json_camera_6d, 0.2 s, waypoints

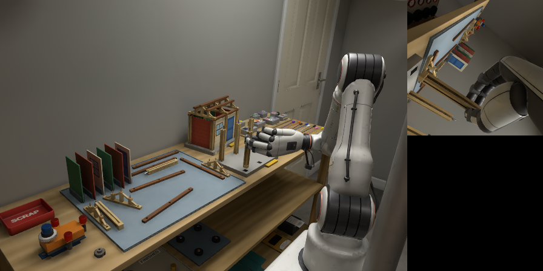R 190 16 1230, -75 -27 61, -66 25 -71, 12, tips 21 49 176, 33 83 178, 8 83 178, -15 61 79, -31 60 72. Base. Camera 616, 4 -93 -36
{"arm": {"position": [0.190, 0.016, 1.230], "rotation": [-0.040, 0.931, 0.362, -0.662, 0.247, -0.708], "gripper": 0.012, "thumb": [0.021, 0.049, 0.176], "index": [0.033, 0.083, 0.178], "middle": [0.008, 0.083, 0.178], "ring": [-0.015, 0.061, 0.079], "little": [-0.031, 0.060, 0.072]}, "base": [0.000, 0.000, 0.000]}

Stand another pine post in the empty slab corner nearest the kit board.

{"arm": {"position": [0.190, 0.020, 1.232], "rotation": [-0.030, 0.929, 0.368, -0.656, 0.260, -0.709], "gripper": 0.000, "thumb": [0.024, 0.075, 0.167], "index": [0.031, 0.069, 0.173], "middle": [0.008, 0.070, 0.172], "ring": [-0.015, 0.061, 0.079], "little": [-0.031, 0.060, 0.072]}, "base": [0.000, 0.000, 0.000]}
